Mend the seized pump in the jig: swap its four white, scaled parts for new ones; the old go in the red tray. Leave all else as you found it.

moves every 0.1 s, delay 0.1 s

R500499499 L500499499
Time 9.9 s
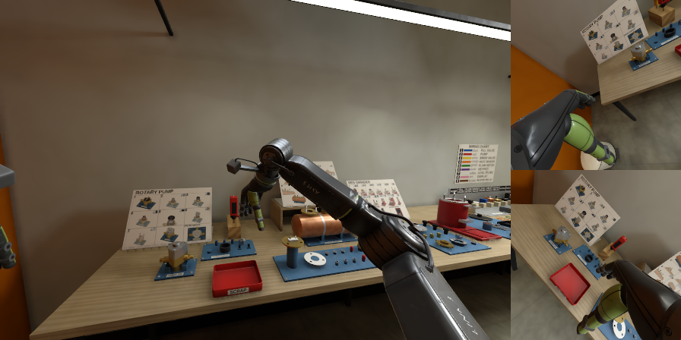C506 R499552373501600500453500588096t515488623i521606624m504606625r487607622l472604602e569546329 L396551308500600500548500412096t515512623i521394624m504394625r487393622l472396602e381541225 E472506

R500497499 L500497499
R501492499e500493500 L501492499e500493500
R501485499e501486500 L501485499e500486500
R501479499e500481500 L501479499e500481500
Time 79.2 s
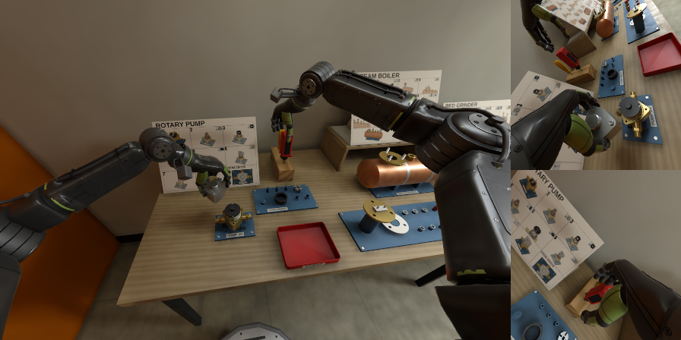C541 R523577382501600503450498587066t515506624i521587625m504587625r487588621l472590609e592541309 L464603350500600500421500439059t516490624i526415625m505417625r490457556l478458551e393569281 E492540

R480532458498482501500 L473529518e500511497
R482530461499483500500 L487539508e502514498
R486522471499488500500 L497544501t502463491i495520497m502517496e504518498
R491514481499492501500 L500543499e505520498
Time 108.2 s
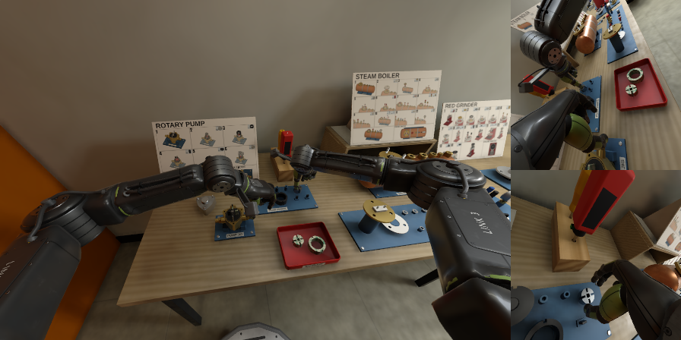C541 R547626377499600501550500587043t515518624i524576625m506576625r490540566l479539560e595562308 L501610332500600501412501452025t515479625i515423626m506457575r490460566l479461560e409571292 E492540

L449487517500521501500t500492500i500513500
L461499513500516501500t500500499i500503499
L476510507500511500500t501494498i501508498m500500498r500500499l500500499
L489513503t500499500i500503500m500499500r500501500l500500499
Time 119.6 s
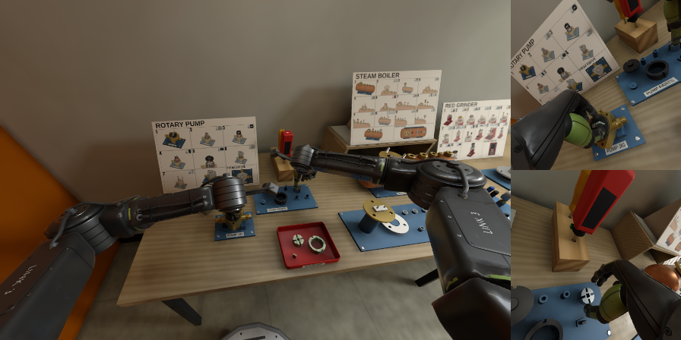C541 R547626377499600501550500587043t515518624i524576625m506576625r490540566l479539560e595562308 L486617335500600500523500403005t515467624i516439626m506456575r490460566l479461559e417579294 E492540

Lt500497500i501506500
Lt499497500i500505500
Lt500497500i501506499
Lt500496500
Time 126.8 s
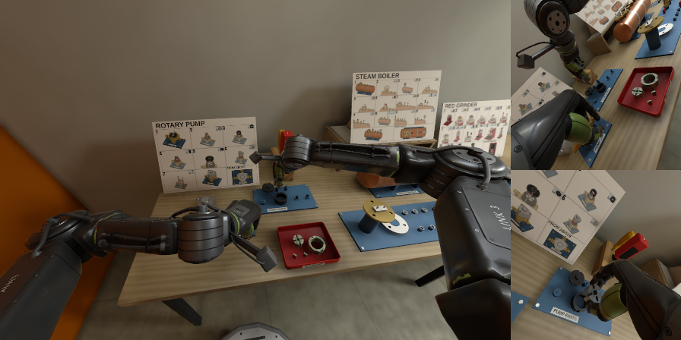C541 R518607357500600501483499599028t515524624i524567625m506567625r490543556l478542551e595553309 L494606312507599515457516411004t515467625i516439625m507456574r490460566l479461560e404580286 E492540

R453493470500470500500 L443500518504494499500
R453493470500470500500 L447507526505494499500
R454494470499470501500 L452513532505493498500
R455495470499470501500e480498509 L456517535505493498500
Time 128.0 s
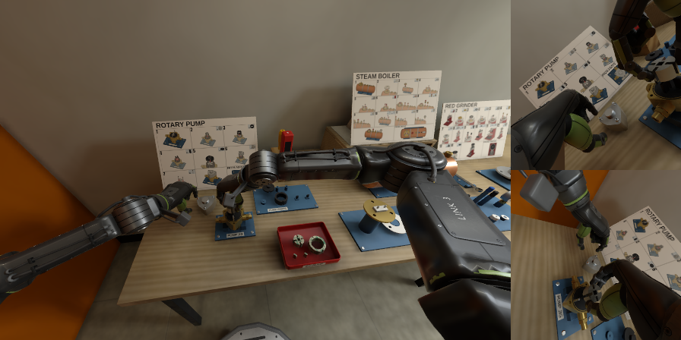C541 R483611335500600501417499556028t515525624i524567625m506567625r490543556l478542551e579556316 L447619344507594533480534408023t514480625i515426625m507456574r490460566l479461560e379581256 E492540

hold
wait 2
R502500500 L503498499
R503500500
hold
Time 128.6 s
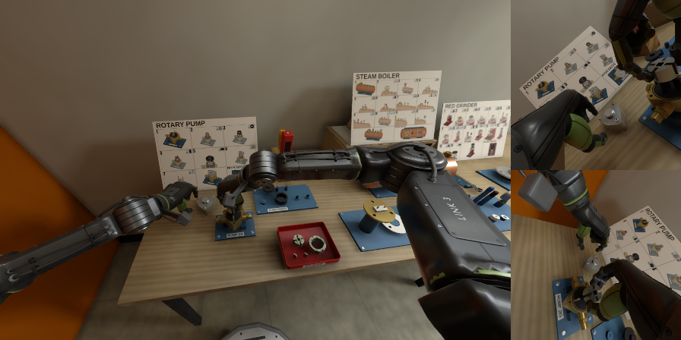C541 R483611335500600501417499556028t515525624i524567625m506567625r490543556l478542551e580556316 L448619344507594533480534408023t514480625i515426625m507456574r490460566l479461560e379581257 E492540

L501499500
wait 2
R501500498
R500502498501501500500
R500502498
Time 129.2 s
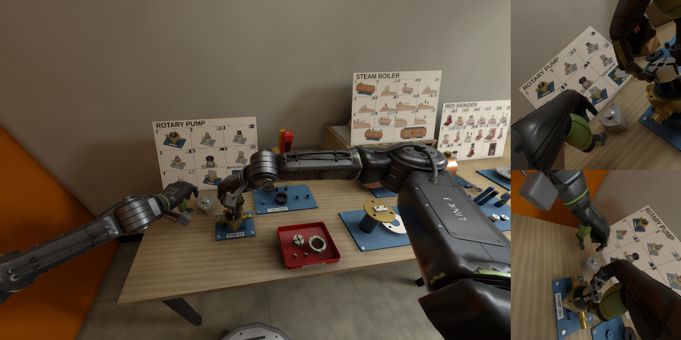C541 R483612335499600501417499556028t515525624i524567625m506567625r490543556l478542551e580557316 L448619345507594533480534408023t514480625i515426625m507456574r490460566l479461560e379581257 E492540

R501500499501500500500
R501499499
hold
hold
R501500499
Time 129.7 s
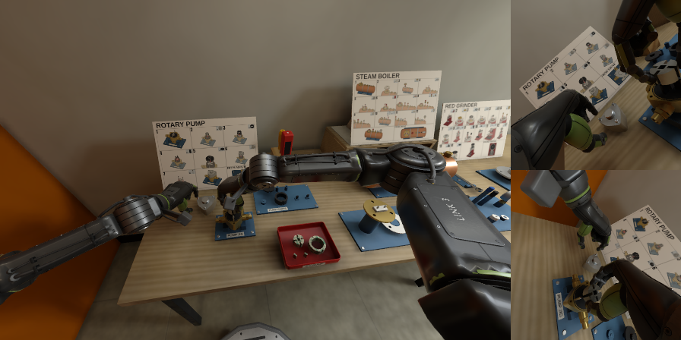C541 R483612335500600502418499557028t515525624i524567625m506567625r490543556l478542551e580557316 L448619345507594533480534408023t514480625i515426625m507456574r490460566l479461560e379581257 E492540

R501501499
R501502499
R501502499
R501502499
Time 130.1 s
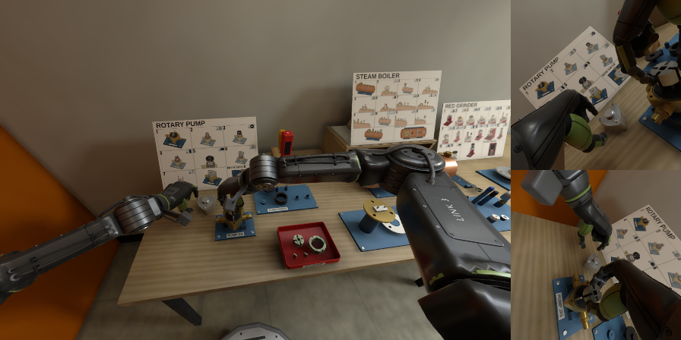C541 R483613335499600502418498557028t515524624i524567625m506567625r490543556l478542551e580558316 L448619345507594533480534408023t514480625i515426625m507456574r490460566l479461560e379581257 E492540

R501502499
hold
hold
R501498499
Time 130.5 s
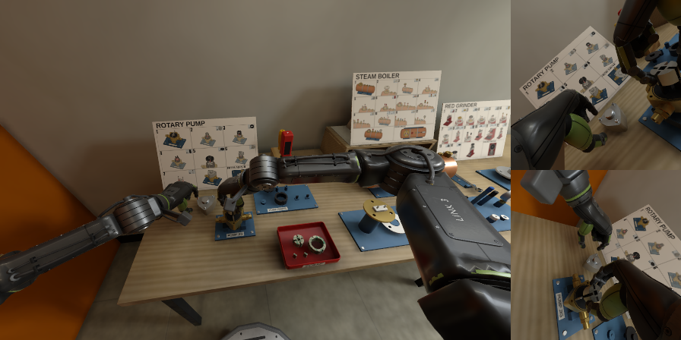C541 R483613335499600502418498557028t515524624i523567625m506567625r490543556l478542551e580558316 L448619345507594533480534408023t514480625i515426625m507456574r490460566l479461560e379581257 E492540

R501495499
hold
R501497499
hold
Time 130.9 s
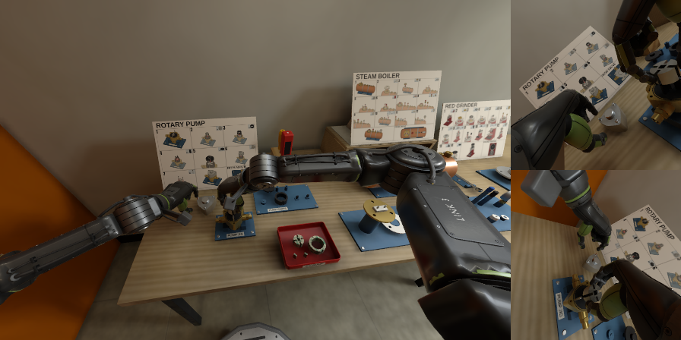C541 R483612335500600502418499557028t515524624i524567625m506567625r490543556l478542551e580557316 L448619345507594533480534408023t514480625i515426625m507456574r490460566l479461560e379581257 E492540

hold
R500499499502501499500
R500500499504501498500
R500501498
R501501499
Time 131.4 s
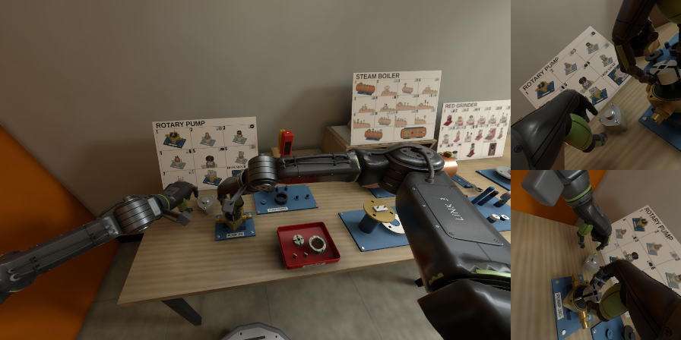C541 R483613335501600505418498557028t515524624i524567625m506567625r490543556l478542551e579557316 L448619345507594533480534408023t514480625i515426625m507456574r490460566l479461560e379581257 E492540

R501502499
R501502499t502509499i500496499
R501502499
hold
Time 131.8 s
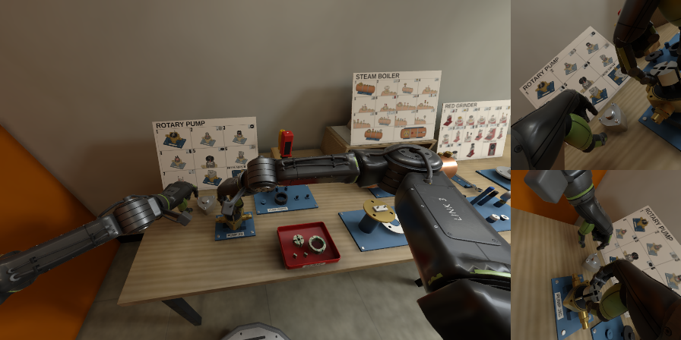C541 R483613335501600505418498557028t515524624i524567625m506567625r490543556l478542551e579557316 L448619345507594533480534408023t514480625i515426625m507456574r490460566l479461560e379581257 E492540

hold
R501498499
R501495499
R501495499
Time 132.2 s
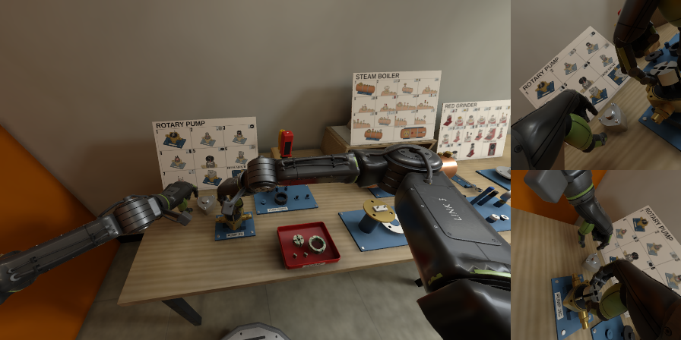C541 R483613335502600505418498557028t516524625i524567625m506567625r490543556l478542551e579557316 L448619345507594533480534408023t514480625i515426625m507456574r490460566l479461560e379581257 E492540

hold
hold
hold
R500499499502499499500
R500500499503498497500
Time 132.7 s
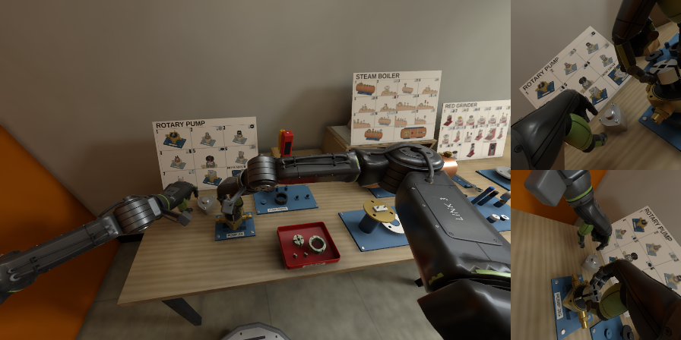C541 R483612335502600505418498557028t516524625i524567625m506567625r490543556l478542551e578557316 L448619345507594533480534408023t514480625i515426625m507456574r490460566l479461560e379581257 E492540

R500501499502499498500
R501502499
R502503499
R501502499
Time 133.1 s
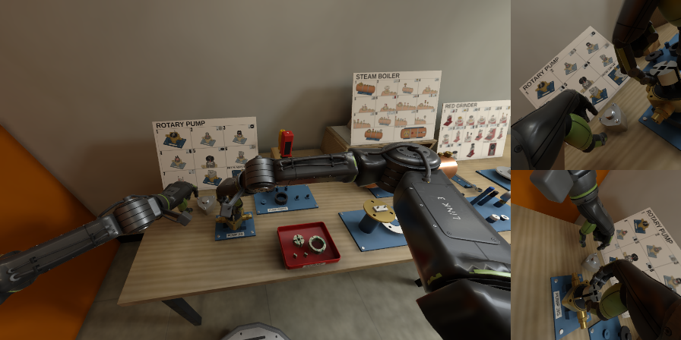C541 R483613335504600508417499556028t516524625i524567625m506567625r490543556l478542551e578557316 L448619345507594533480534408023t514480625i515426625m507456574r490460566l479461560e379581257 E492540

R501502499
hold
hold
R501498499
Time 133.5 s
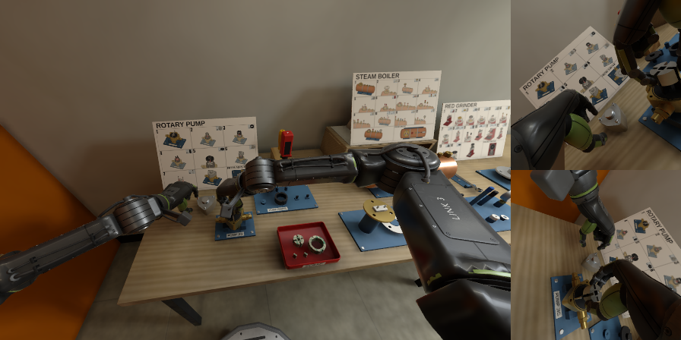C541 R483613335504600508417498556028t516524625i524567625m506567625r490543556l478542551e578557316 L448619345507594533480534408023t514480625i515426625m507456574r490460566l479461560e379581257 E492540

R501495499
R501495499
Rt500509498
hold
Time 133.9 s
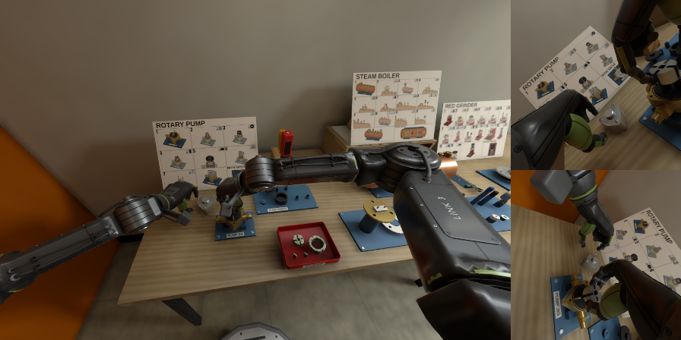C541 R483612335504600508417499556028t516524625i524567625m506567625r490543556l478542551e578556316 L448619345507594533480534408023t514480625i515426625m507456574r490460566l479461560e379581257 E492540

hold
R501500499502500499500
R501500499504500498500
R500501498
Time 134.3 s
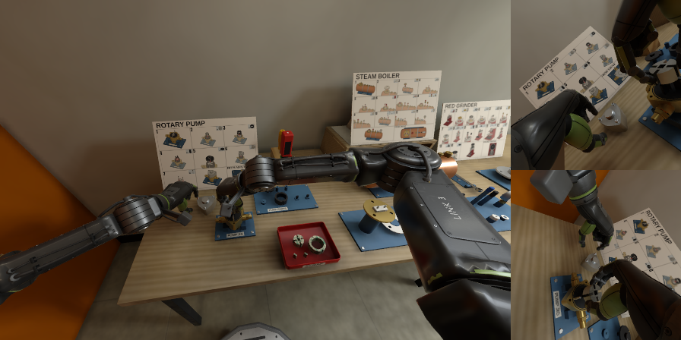C541 R483613335505599510417499556028t516524625i524567625m506567625r490543556l478542551e577556316 L448619345507594533480534408023t514480625i515426625m507456574r490460566l479461560e379581257 E492540

R500501498
R501502499
R501502499
hold
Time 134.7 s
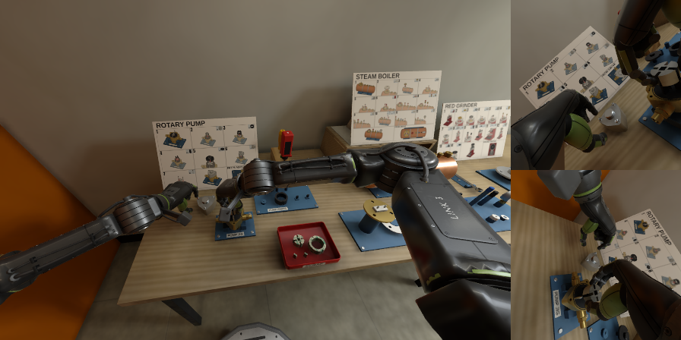C541 R483614335506599511417498556028t516524625i524567625m506567625r490543556l478542551e577557317 L448619345507594533480534408023t514480625i515426625m507456574r490460566l479461560e379581257 E492540

hold
hold
hold
R500502499e498497501
R501506499e498501500 Le499497501
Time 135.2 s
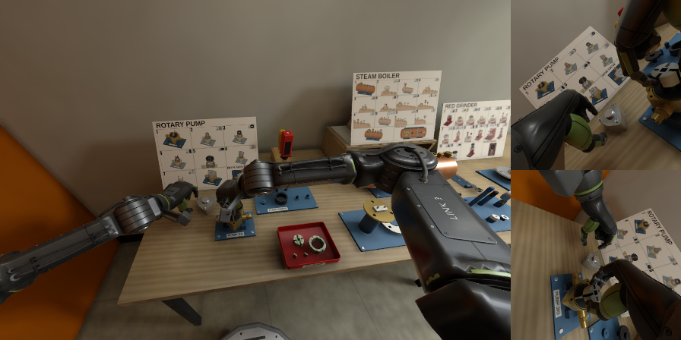C541 R483614335506599511417498556028t516524625i524567625m506567625r490543556l478542551e577556317 L448619345507594533480534408023t514480625i515426625m507456574r490460566l479461560e379581257 E492540

R501507499
R501506499
R501506499
R501504499t500507499i499497500m500497499
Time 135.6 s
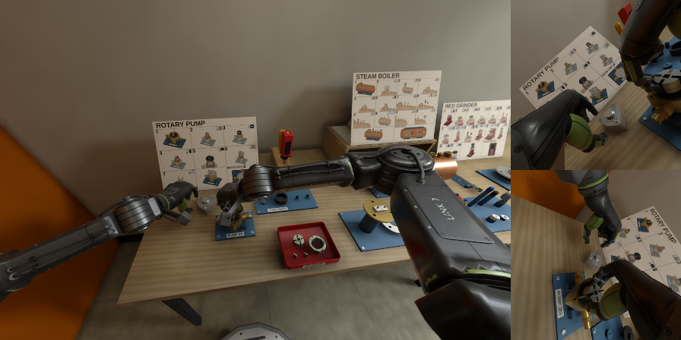C541 R483618335506599511417498556028t516524625i524567625m506567625r490543556l478542551e576559317 L448619345507594533480534408023t514480625i515426625m507456574r490460566l479461560e379580257 E492540

Rt500502500i500499500m500499500
Rt500499500i500501500m500501500
Rt500497500i500503500m500503500
Rt500495500i500505500m500505500
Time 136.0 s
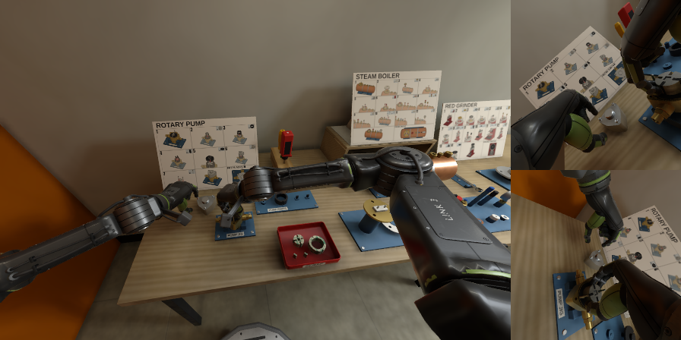C541 R483618335506599511417498556032t515522625i524569626m506569626r490543556l478542551e576559317 L448619345507594533480534408023t514480625i515426625m507456574r490460566l479461560e379580257 E492540

Rt500495500i500506500m500507500r500499502l500499501
Rt500498500m500504500r500498506l500498505
Rr500499504l500499504
Rr500499503l500499503
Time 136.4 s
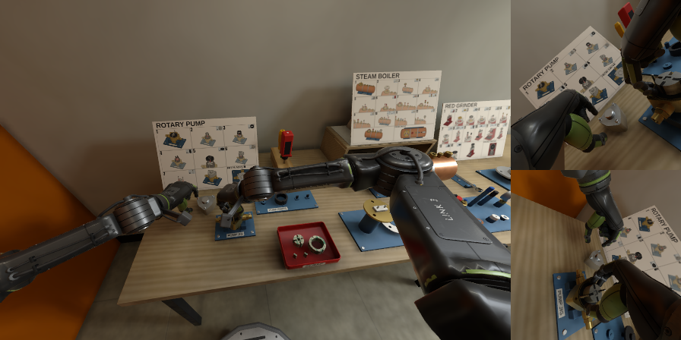C541 R483619334506599511417498556041t515519625i524574626m506574626r490541561l478540555e576559317 L448619345507594533480534408023t514480625i515426625m507456574r490460566l479461560e379580257 E492540

Rr500500502l500500502
hold
Rr500500502l501500502
Rr500500502
R501497500r500500502l501500502
R501488499r500500502
R501479499l500500501
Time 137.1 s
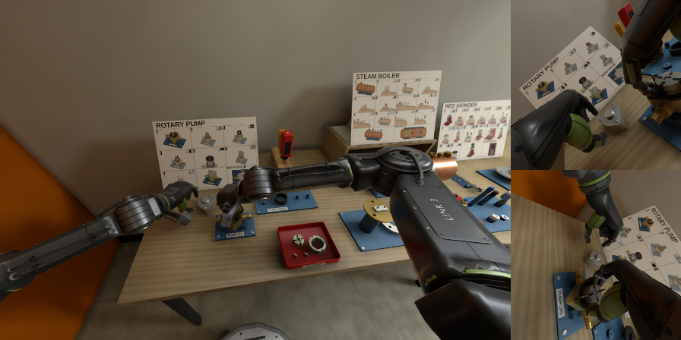C541 R483616335506599511417498556041t515519625i524574626m506574626r490541565l479540559e577558317 L448619345507594533480534408023t514480625i515426625m507456574r490460566l479461560e379580257 E492540

R501475499r500499501
R503475501500499500500t500495500i499505500m500505500
R516482509499493500500t500490500i499510500m500510500
R532492518498487500500e534493488
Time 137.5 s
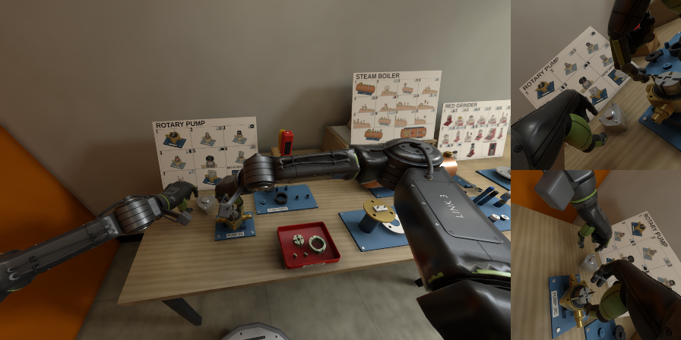C541 R484608335505599511416498554046t515517625i524577626m506577626r490540566l478539559e581553316 L448619345507594533480534408023t514480625i515426625m507456574r490460566l479461560e379580257 E492540

R543500525496483501500
R548505529495481501500
R549508530496480501500 L501499499
R548508529497479501500
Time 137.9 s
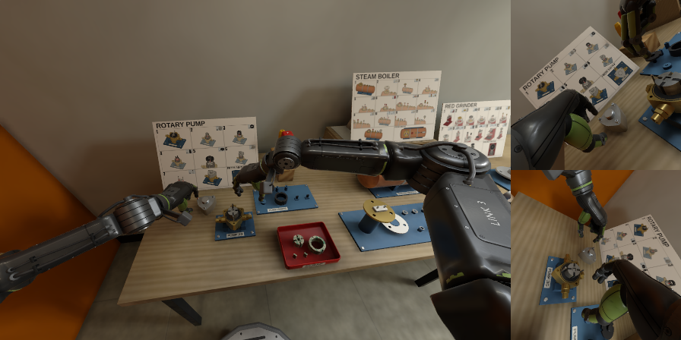C541 R503609347503600507405500531060t515509625i523584626m506584626r490540566l478539559e595555309 L448619345507594533480534408023t514480625i515426625m507456574r490460566l479461560e379580257 E492540

R548508529496479501500
R546509528496479501500
R536515521497483500500
R523521513499489500500
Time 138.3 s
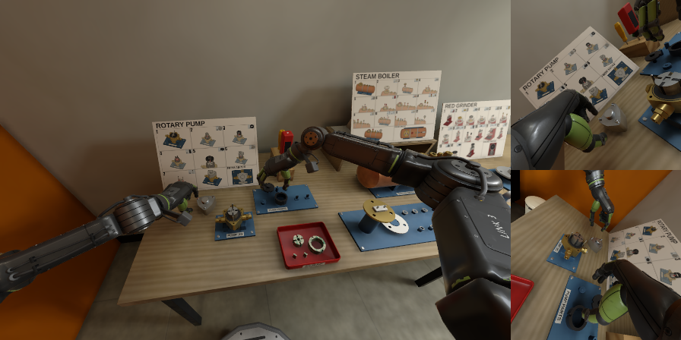C541 R523613360500600502400500501060t515509625i523584626m506584626r490540566l478539559e597563307 L448619345507594533480534408023t514480625i515426625m507456574r490460566l479461560e379580257 E492540

R512523506500494500500e493508504
R505523502e495508502
R501518500
R500511499
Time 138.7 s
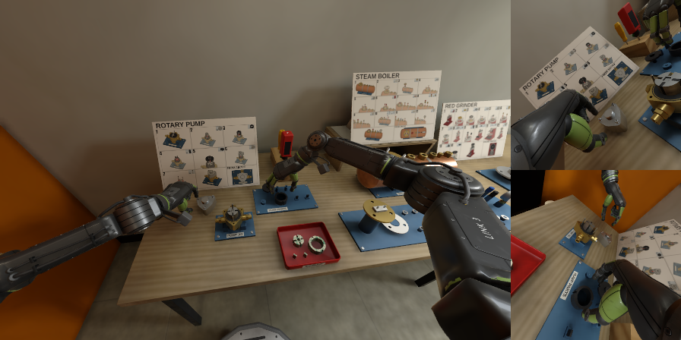C541 R528624363500600500400500493060t515509625i523584626m506584626r490540566l478539559e595567308 L448619344507594533480534408023t514480625i515426625m507456574r490460566l479461560e379580257 E492540

R499504499
hold
hold
hold
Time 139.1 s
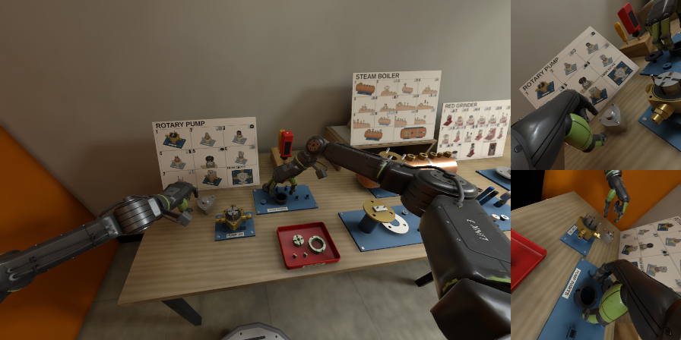C541 R528626363500600501400500494060t515509625i523584626m506584626r490540566l478539559e595568308 L448619344507594533480534408023t514480625i515426625m507456574r490460566l479461560e379580257 E492540

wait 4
R500506498
R500513498
R500516499
R500514499
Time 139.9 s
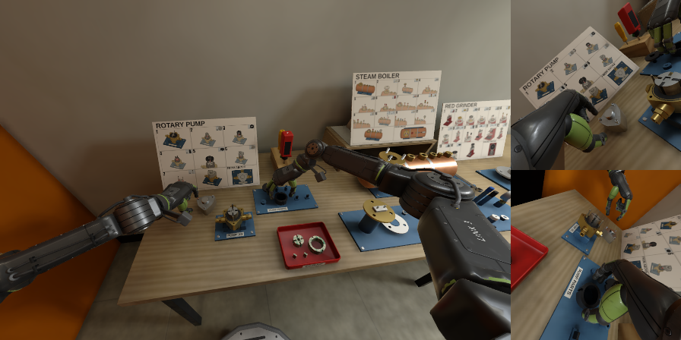C541 R528631362500600501400500493060t515509625i523584626m506584626r490540566l478539559e594570308 L448619345507594533480534408023t514480625i515426625m507456574r490460566l479461560e379580257 E492540

R500508499
hold
hold
Rt500504500i500496500m500495500
R501499499
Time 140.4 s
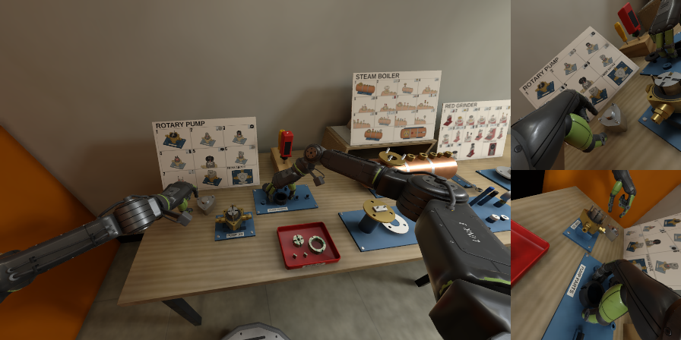C541 R528633362500600501400500493059t515510625i523583626m506583626r490540566l478539559e594572308 L448619344507594533480534408023t514480625i515426625m507456574r490460566l479461560e379580257 E492540

Rt500505500i500496500m500495500
Rt500504500i500495500m500494500
Rt500504500i500495500m500494500
Rt500499500i500495500m500499500
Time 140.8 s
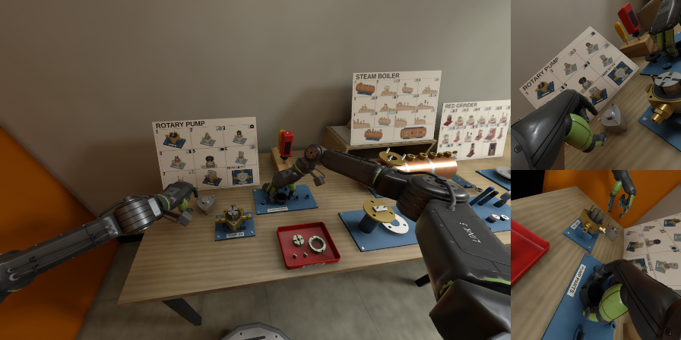C541 R528633362500600501400500493049t515514625i523578626m506577626r490540566l478539559e594572308 L448619344507594533480534408023t514480625i515426625m507456574r490460566l479461560e379580257 E492540

R500499499i500494499m500500499
Rt500504499i500498499m500497499
Rt500511499i500498500m500494499r500500498l500500499
Rt501516498i500496500m500493499r500500497l501500497
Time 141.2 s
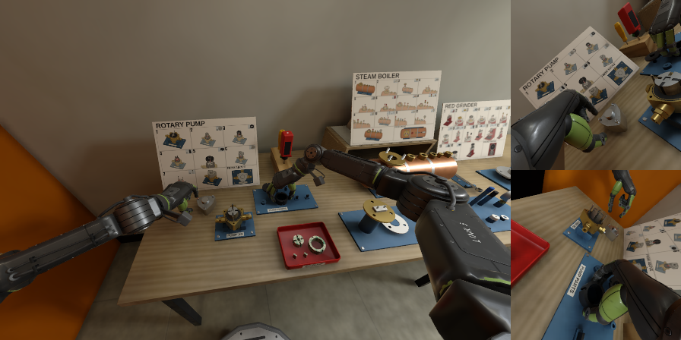C541 R528633362500600501400500494047t515514625i524575625m506576625r490540565l478539559e594572308 L448619344507594533480534408023t514480625i515426625m507456574r490460566l479461560e379580257 E492540

Ri500494499m500493498r500500497
Rt501514498i499493499m500491498r500500497l501501498
Rr500500497l500500498
Rr500500497l500500498
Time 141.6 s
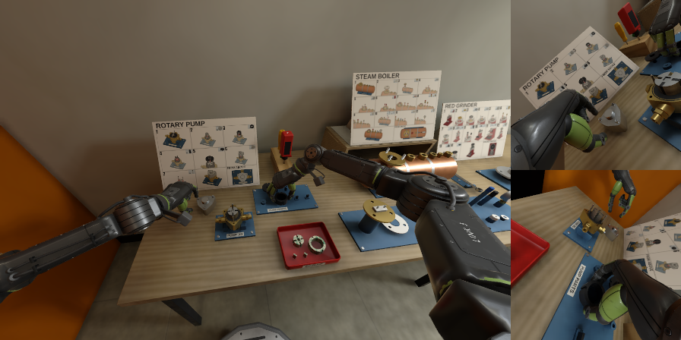C541 R528633362500600501400500494046t515515624i524575625m507576625r490540562l479540556e594572308 L448619344507594533480534408023t514480625i515426625m507456574r490460566l479461560e379580257 E492540

Rr500500497l500500498
R500497499
R500491499r500501498l500501498
R500484499
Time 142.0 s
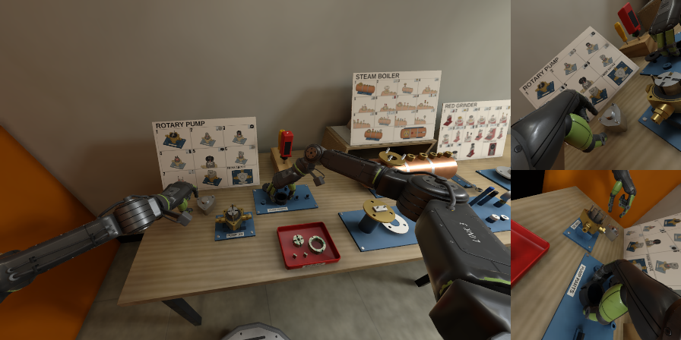C541 R528633362500600501400500494046t516515624i523575625m507575626r490540559l479540553e594571308 L448619344507594533480534408023t514480625i515426625m507456574r490460566l479461560e379580257 E492540

R501480499
R501477500r499501499l500501498e501488502
R500468499e502482502
R496460497
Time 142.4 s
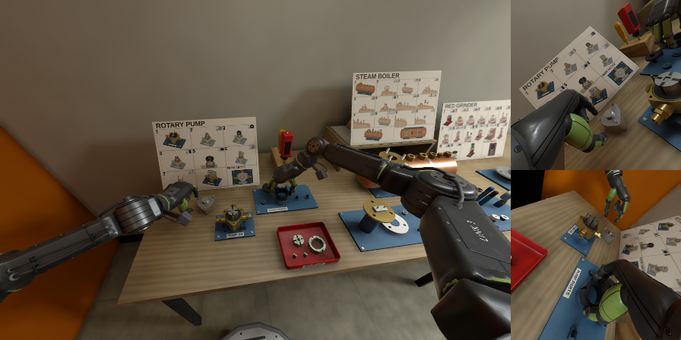C541 R528624363500600501400500494046t516515624i523575625m507575626r490541557l478541551e596565308 L448619344507594533480534408023t514480625i515426625m507456574r490460566l479461560e379580257 E492540

R482461488r500501499
R467468479
R456479473
R451488469e485490509
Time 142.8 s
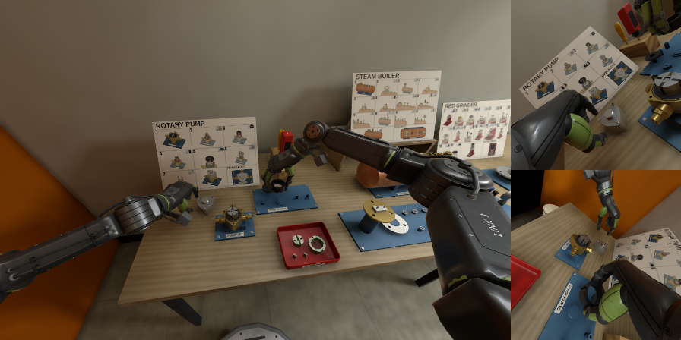C541 R518609356500600501400500494046t516515624i523575625m507575626r490542556l478542551e594560309 L448619344507594533480534408023t514480625i515426625m507456574r490460566l479461560e379580257 E492540

R449491468
R449491468
R450491468
R453495469
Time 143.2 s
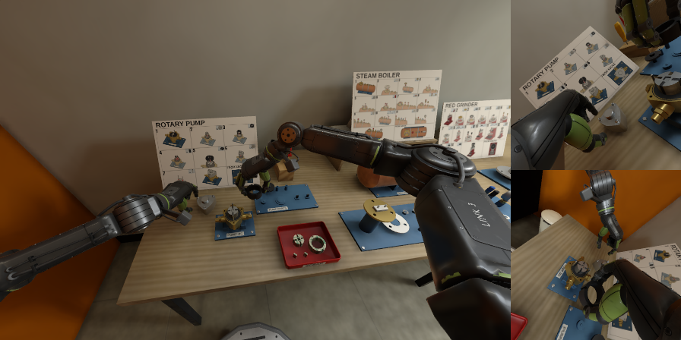C541 R495604342500600501400500493046t516515624i523575625m507575626r490542556l478542551e584555314 L448619345507594533480534408023t514480625i515426625m507456574r490460566l479461560e379580257 E492540

R468508479e480498507
R486518490
R497515497
R501507498
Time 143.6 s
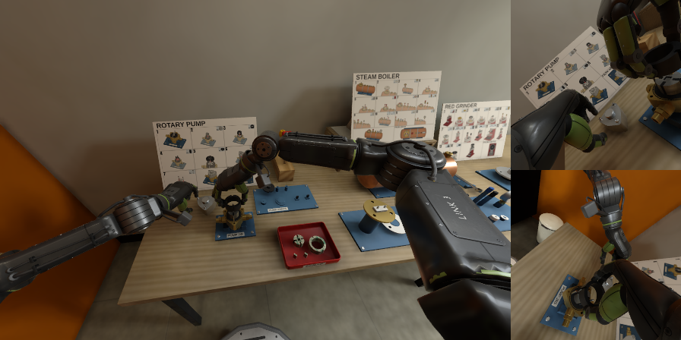C541 R483609335500600501400500493046t516515624i523575625m507575626r490542556l478542551e578557316 L448619345507594533480534408023t514480625i515426625m507456574r490460566l479461560e379580257 E492540

R501501499
hold
hold
hold
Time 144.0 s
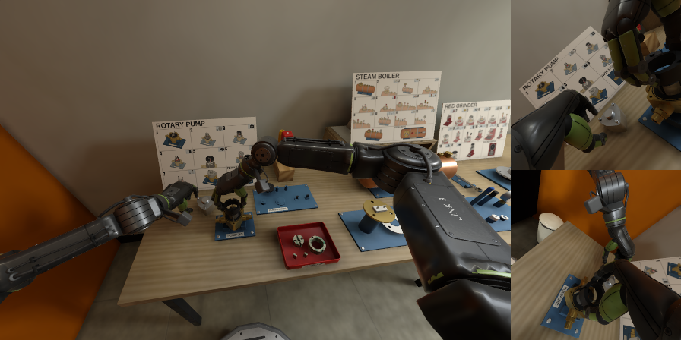C541 R483610335500600501400500493046t516515624i523575625m507575626r490542556l478542551e578557316 L448619345507594533480534408023t514480625i515426625m507456574r490460566l479461560e379580257 E492540

hold
hold
R502499500
hold
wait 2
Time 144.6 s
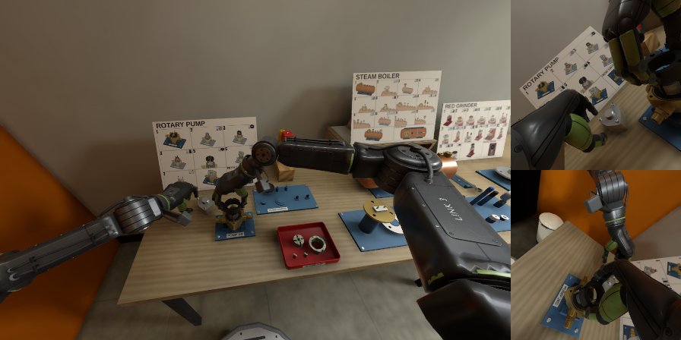C541 R483611335500600501400500493046t516515624i523575625m507575626r490542556l478542551e578557316 L448619345507594533480534408023t514480625i515426625m507456574r490460566l479461560e379580257 E492540

hold
R501499498
hold
R500500499
R500501499
R501502499
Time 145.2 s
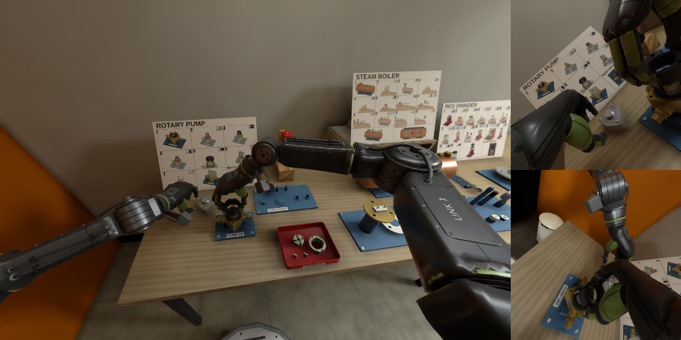C541 R483611335500600501400500493046t516515624i523575625m507575626r490542556l478542551e578557316 L448619345507594533480534408023t514480625i515426625m507456574r490460566l479461560e379580257 E492540

R501503499
R501503499
R501503499
R501503499
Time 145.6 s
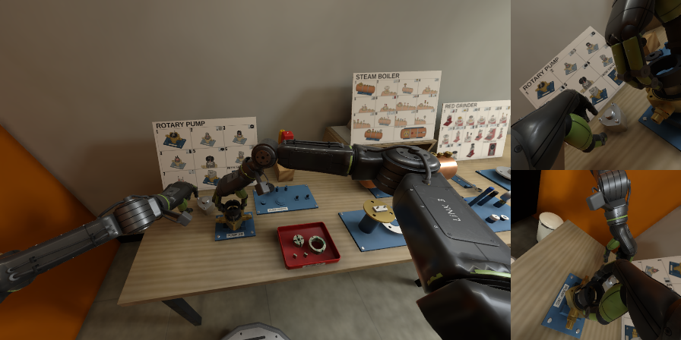C541 R483613335499600501400500493046t516515624i523575625m507575626r490542556l478542551e578558316 L448619345507594533480534408023t514480625i515426625m507456574r490460566l479461560e379580257 E492540

R501502499
R501502499
hold
hold
